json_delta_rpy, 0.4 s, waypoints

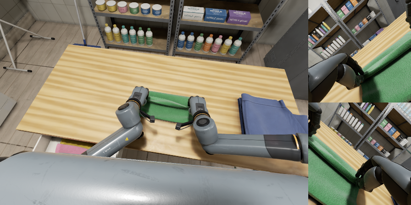R 441 -145 847, 31 -2 -95, 95 -2 32, 0, tips 17 43 121, 25 59 125, 6 57 124, -13 51 121. L 470 84 844, 30 -2 -95, -94 12 -30, 0, tips 18 -43 121, 25 -59 125, 6 -58 125, -13 -52 121. Base. Head 5 62. Camera 114 5 1482, 47 4 -88, 9 -100 0

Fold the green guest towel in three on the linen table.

{"right": {"position": {"x": -7.8, "y": 0.4, "z": -19.2}, "rotation": {"roll": 0.2, "pitch": -1.5, "yaw": 0.0}, "thumb": {"thumb_x": 3.1, "thumb_y": 21.2, "thumb_z": -11.0}, "index": {"index_x": -2.0, "index_y": -19.4, "index_z": -8.2}, "middle": {"middle_x": 0.0, "middle_y": -7.7, "middle_z": -3.6}, "ring": {"ring_x": -0.1, "ring_y": -0.1, "ring_z": 0.0}}, "left": {"position": {"x": -7.3, "y": 0.2, "z": -17.3}, "rotation": {"roll": -0.2, "pitch": -1.5, "yaw": 0.0}, "thumb": {"thumb_x": 2.0, "thumb_y": -20.3, "thumb_z": -10.1}, "index": {"index_x": -2.0, "index_y": 19.0, "index_z": -8.0}, "middle": {"middle_x": 0.0, "middle_y": 9.7, "middle_z": -4.4}, "ring": {"ring_x": -0.1, "ring_y": -0.4, "ring_z": 0.0}}, "base": {"forward": 0.1, "left": 0.0, "turn_left": 0.0}, "head": {"pan": -0.1, "tilt": -0.1}}
